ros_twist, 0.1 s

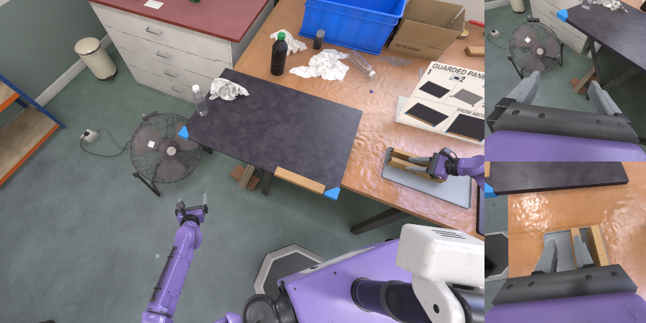R 349 -560 924, 57 37 -73, 68 -71 18, 34. L 517 377 905, 82 -14 -56, -16 -99 0, 94. Base. Camera 178 235 1823, 43 -11 -90, -32 -95 -4

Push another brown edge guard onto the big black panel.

right_twist: {linear: {x: -0.011, y: -0.122, z: -0.017}, angular: {x: 0.33, y: 0.19, z: 0.11}}
right_gripper: {position: 0.031}
left_twist: {linear: {x: 0.000, y: 0.000, z: 0.000}, angular: {x: 0.00, y: 0.00, z: 0.00}}
left_gripper: {position: 0.094}
cmd_vel: {linear: {x: 0.000, y: 0.000}, angular: {z: 0.00}}
